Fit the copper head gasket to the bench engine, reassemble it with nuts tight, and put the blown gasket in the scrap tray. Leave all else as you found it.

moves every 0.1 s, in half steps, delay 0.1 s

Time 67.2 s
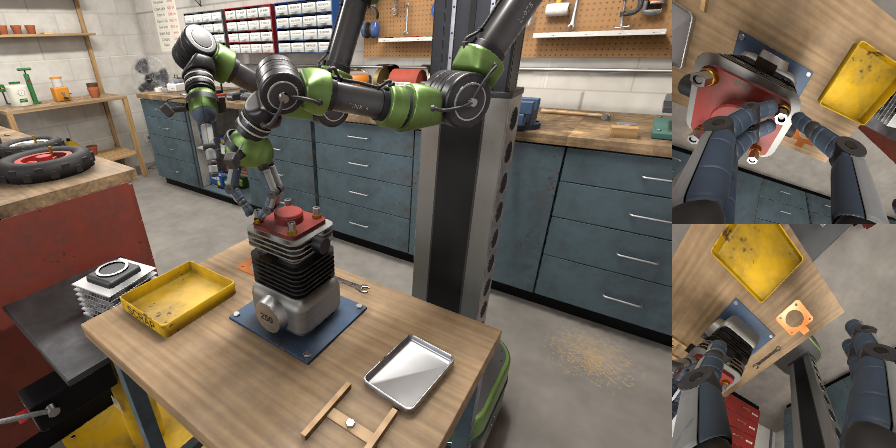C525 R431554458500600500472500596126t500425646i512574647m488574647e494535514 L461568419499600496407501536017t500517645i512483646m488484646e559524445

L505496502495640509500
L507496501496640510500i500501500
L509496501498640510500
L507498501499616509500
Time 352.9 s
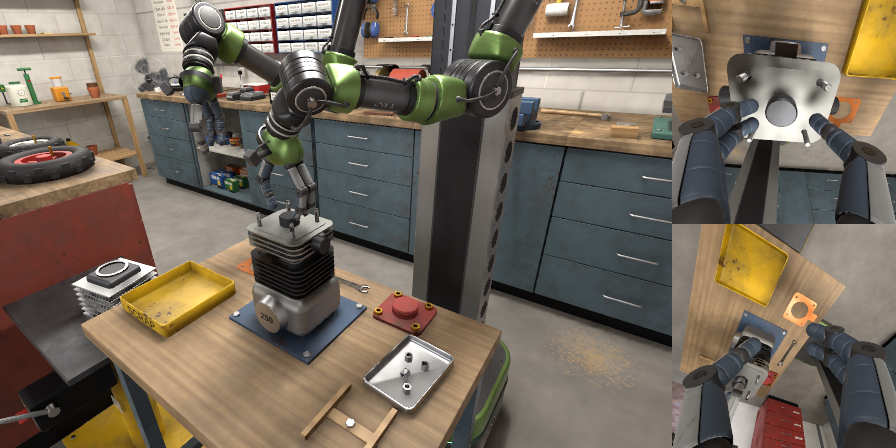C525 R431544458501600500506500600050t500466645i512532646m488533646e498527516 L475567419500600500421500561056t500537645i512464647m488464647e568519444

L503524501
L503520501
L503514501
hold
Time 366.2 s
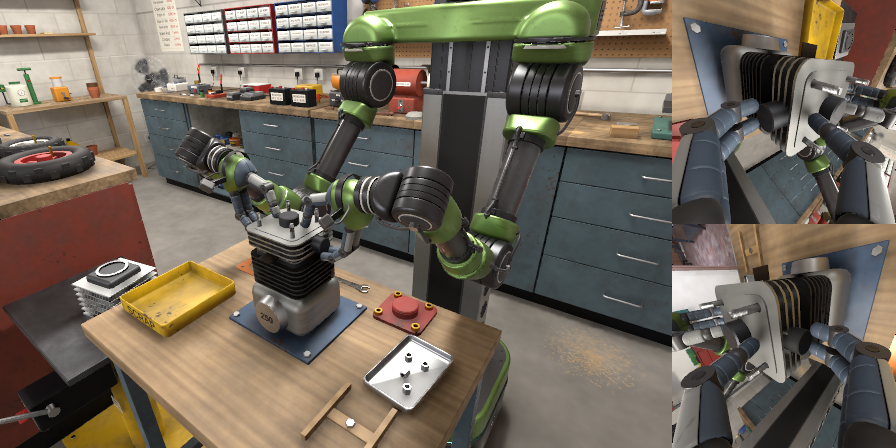C525 R463578430553574459441567545055t500464645i512537646m488536646e478602499 L490578408447575540441433545054t500536646i512464647m488465647e575604426

Ri500497500
Ri500496500 Li500502499m500502499
Ri500495500m500498500 L499498503501500502500i500503499
Ri500494500
Rm500497500 Li500504500m500503500
R504498498t500504501i500499500m500499500 Lt500495500i500501500m500501500
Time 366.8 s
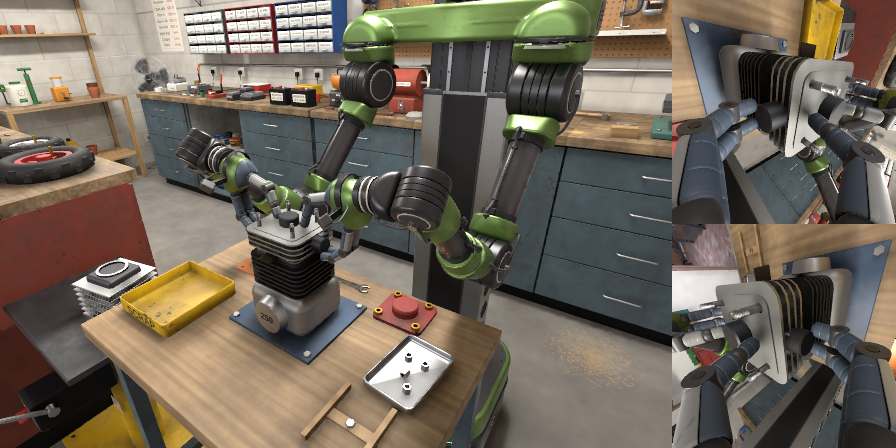C525 R463578429553574459441567545056t500464645i512538647m488536647e479602499 L490578409447575541441433545056t500536646i512463646m488463646e575604426

Ri500500499m500501500 L500498504i500500501m500501500
R505498496t500505500i500500499m500501500 L498498505t500498500m500501500
R505498496t500502500i500497500m500497500 L496500506t500496499i500506500m500505500
Rt500508498i500490499m500491499 Lt500488497i500513498m500512499
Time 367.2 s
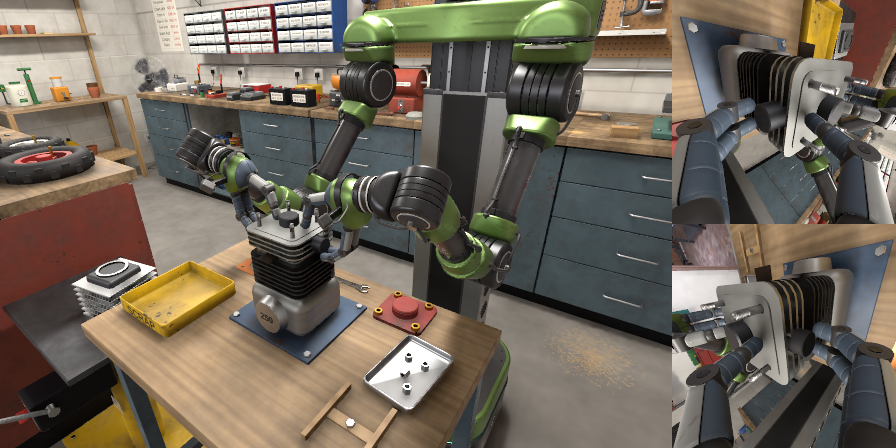C525 R463578429553574459441567545053t500468645i512539646m488538647e479602499 L490578409447574541441433545054t500532646i512461647m488462646e575604426

R504498498t500516495i500483498m500483497 Lt500480493i500520496m500519497
Rt500521493i500480497m500479496 Lt500481493i500521496m500521496
Rt500518494i500480496 Lt500483494i500524495m500523495
Rt500517495i500478496m500477495 Lt500486496
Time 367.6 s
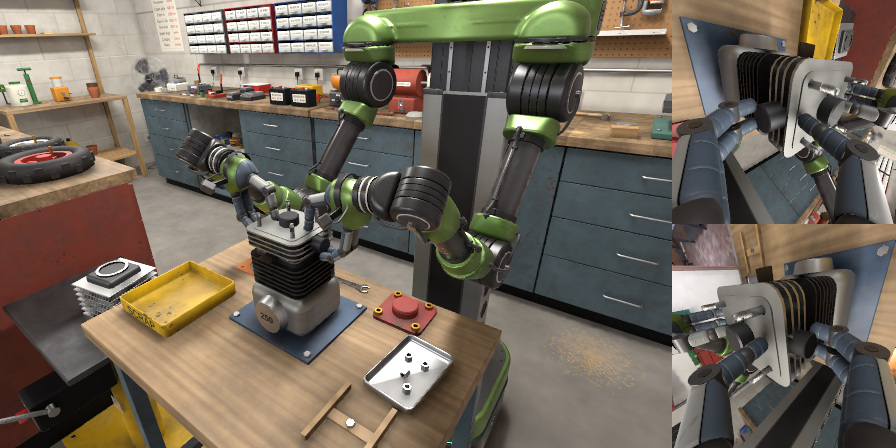C525 R464578428553574459441567545045t500474643i512536647m488536647e479602499 L490578409447574541441433545044t500524642i512462647m488463647e575604426

Rt500516496i500479496 Lt500487497i500523495
Rt500515496i500480496m500478495
Rt500514496i500481496m500479495 L496498506
R504498500t500513497i500482496m500481496 Lt500488497i500521496m500521496
R507498497 Lt500489497
R509498496t500512497i500483496
R509496496 L496496506t500490498
R509494496t500511498 L496494506
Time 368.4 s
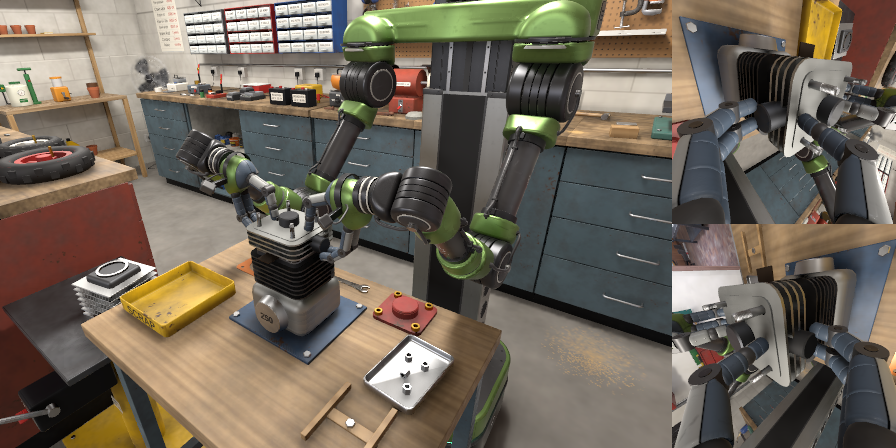C525 R464578428554573458442568545044t500475643i512536647m488535647e479602499 L490578409447574541441433545043t500523643i512463647m488463647e575604426

R509490496 L496492506
R509486496 L496488506
R507484497 L496484506
R508482499 L496480506t500495499i500519496m500519496
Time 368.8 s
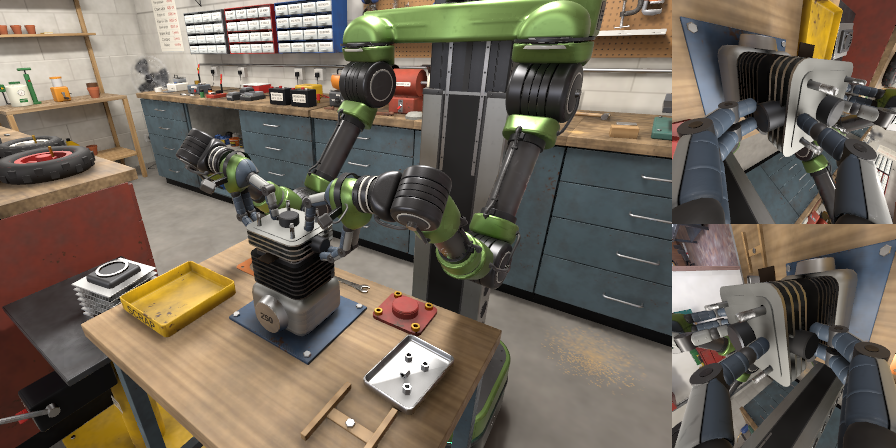C525 R464578428554574459442568545043t500476643i512536646m488535647e479602499 L490578409447574541441433545042t500522643i512462647m488463647e575604426

R506482500t500508498i500483497m500482496 L495480509t500499500i500512498m500513498
R504480500t500507499i500485498m500484497 L493480509t500507502i500507499m500507499
Rt500506499m500485497 Lt500508503i500506500m500506500
Rt500505499i500484497 Li500507500
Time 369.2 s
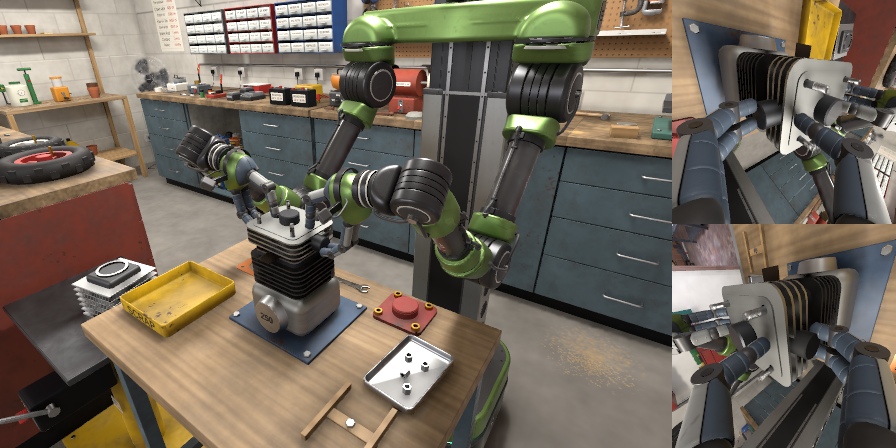C525 R464576428554574459442568545043t500476643i512537646m488536647e478602498 L490575409448575540440434545042t500521643i512462646m488462647e574603425

Lm500509499
R504488500t500504499m500485497 Lt500501500
hold
Ri500484497
Rt500504500m500484497
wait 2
Ri500486497m500485497
Rt500503499m500486497
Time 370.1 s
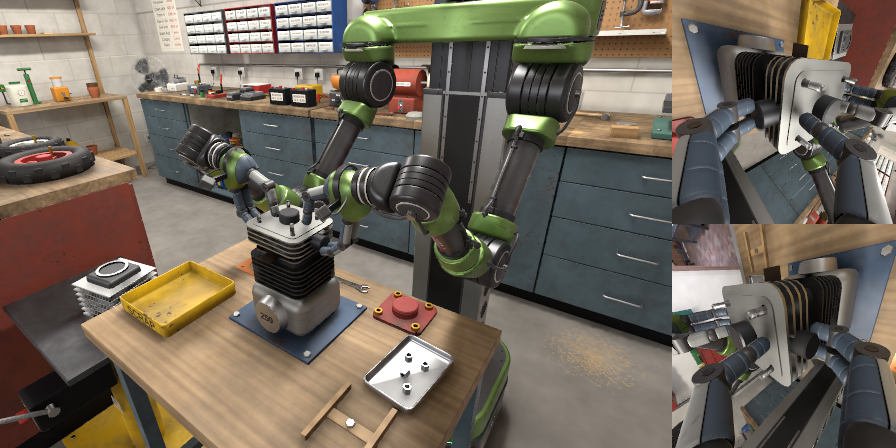C525 R464576428554574459442568545044t500476644i512537646m488536647e478601498 L490575409447575540440434545048t500526645i512461647m488461647e574602425

Ri500487498
hold
Rt500503500i500485497m500484497
Ri500484497m500483497
hold
Ri500485497m500485497
Ri500486497m500486497
Rt500503500
Rt500502500i500487498
hold
hold
Ri500485497
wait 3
R506494500 L499500507
R506498500i500486498 L499504507
R506502500 L499508507
R504506500 L496510506
R504508500 L496512506
R504508500 L496512506
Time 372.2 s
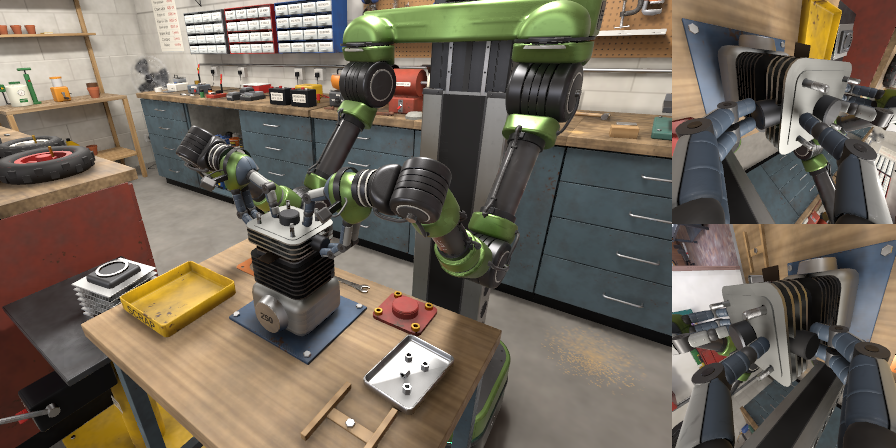C525 R464577428554574459442568545044t500476644i512536646m488536647e478602499 L490576409447575540440434546047t500526645i512462647m488461647e574603425

R506508498 L496512506
R506508498 L496512506
R504508498 L499510503
R503506501 L504508500
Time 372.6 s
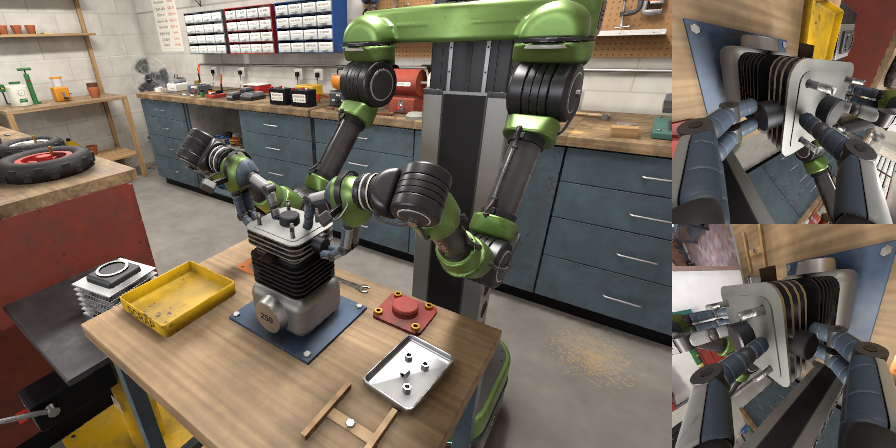C525 R464578428554573458442568544044t500474644i512535647m488535646e479602499 L490577409447575540440434546044t500526645i512464646m488464646e575603426

R503506501t500506499i500487497m500486497 L507508497
L509506496i500504500m500504500
L507506497t500498499
Lt500495499i500503500m500503500
